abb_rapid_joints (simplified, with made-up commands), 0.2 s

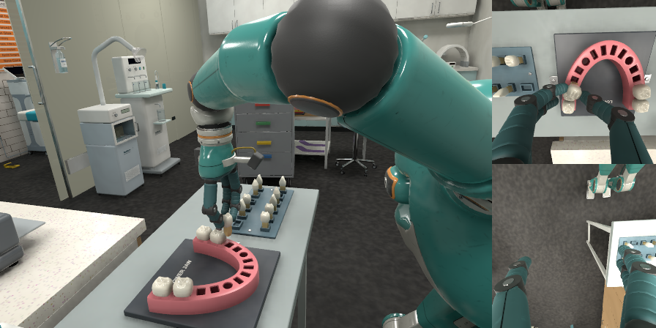R joints 154 100 -88 112 -56 113 140, 371 -327 253, 0 0 -100, 0 100 0, 126, tips 0 -75 146, 12 74 147, -12 74 147. L joints 149 76 -114 108 -63 78 138, 485 217 100, -1 0 -100, 8 100 0, 23, tips 0 16 146, 12 -16 147, -12 -31 147. Torso joints 378. Base. Camera 272 701 391, 30 -89 -34, -95 -30 -6
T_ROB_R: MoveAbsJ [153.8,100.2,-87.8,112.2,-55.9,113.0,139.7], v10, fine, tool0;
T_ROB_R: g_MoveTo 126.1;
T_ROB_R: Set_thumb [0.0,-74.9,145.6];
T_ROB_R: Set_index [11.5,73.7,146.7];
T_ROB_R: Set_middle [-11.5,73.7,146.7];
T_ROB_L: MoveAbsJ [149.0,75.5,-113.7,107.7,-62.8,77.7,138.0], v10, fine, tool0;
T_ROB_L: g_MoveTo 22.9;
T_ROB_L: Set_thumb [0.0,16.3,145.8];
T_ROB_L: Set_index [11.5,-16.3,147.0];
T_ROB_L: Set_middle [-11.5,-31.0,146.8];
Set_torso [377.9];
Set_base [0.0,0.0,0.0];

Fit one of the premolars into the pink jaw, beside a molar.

T_ROB_R: MoveAbsJ [153.9,100.2,-87.8,112.2,-55.8,113.0,139.8], v10, fine, tool0;
T_ROB_R: Set_index [11.5,73.6,146.8];
T_ROB_R: Set_middle [-11.5,73.6,146.8];
T_ROB_L: MoveAbsJ [148.7,75.6,-113.9,108.1,-63.3,77.1,138.9], v30, fine, tool0;
T_ROB_L: g_MoveTo 8.3;
T_ROB_L: Set_thumb [0.0,14.6,145.7];
T_ROB_L: Set_index [11.5,-13.4,145.9];
T_ROB_L: Set_middle [-11.5,-31.2,146.8];
Set_base [0.1,0.0,0.0];
